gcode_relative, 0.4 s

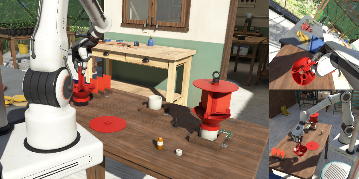R 388 448 1075, 0 6 -100, -8 100 6, 4, tips 19 48 176, 25 86 178, 9 62 93, -14 58 82, -30 58 74. Base. Camera -193 -709 1392, 60 74 -31, 78 -62 4

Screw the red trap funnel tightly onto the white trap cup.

G91 G1 X81.3 Y-56.4 Z35.4 A-0.1 B0.1 C-15.3 S0.0
M100 (thumb) 1.4 -4.0 2.1
M100 (index) -0.6 3.0 1.9
M100 (middle) 0.1 2.3 -1.9
M100 (ring) -0.1 1.4 -0.4
M100 (little) 0.0 0.2 -1.0
